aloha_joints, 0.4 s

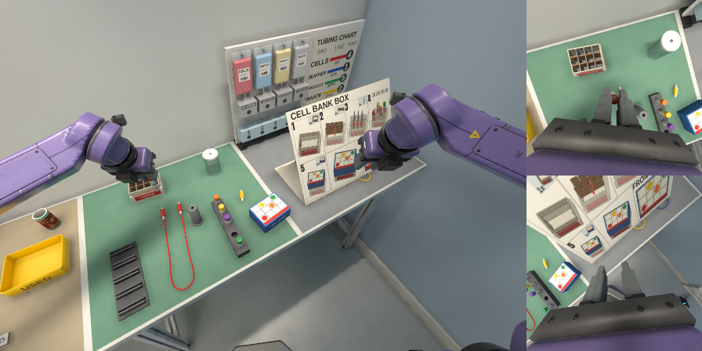R joints 117 76 79 125 52 102 24, 485 -298 233, 42 -5 -91, -12 -99 0, 28. L joints 96 60 88 108 51 90 20, 567 247 168, 40 -3 -92, -7 -100 0, 15. Torso joints 759. Base. Camera 128 -9 623, 66 -8 -75, -11 -99 0
[1.682, 1.050, 1.538, 1.891, 0.888, 1.569, 0.344, 0.15, 2.047, 1.320, 1.371, 2.178, 0.901, 1.779, 0.427, 0.30, 0.759, 0.000, 0.000, 0.000]

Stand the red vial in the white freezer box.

[1.598, 1.049, 1.552, 1.597, 0.864, 1.502, 0.317, 0.00, 2.044, 1.322, 1.369, 2.180, 0.899, 1.774, 0.430, 0.30, 0.761, 0.000, 0.000, 0.000]
